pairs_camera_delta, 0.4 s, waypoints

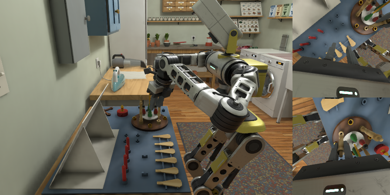R 71 32 1090, 0 93 36, -100 1 -2, 16. L 40 35 880, -22 79 58, 76 -23 61, 33. Base. Camera 562, 0 -94 -35

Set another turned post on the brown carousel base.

R: position x=+0 y=+11 z=+4 rotation rx=-0.3 ry=+0.3 rz=-0.6 grip=-16 | L: position x=+0 y=+0 z=+0 | base forward=+0 left=+0 turn_left=+0.0
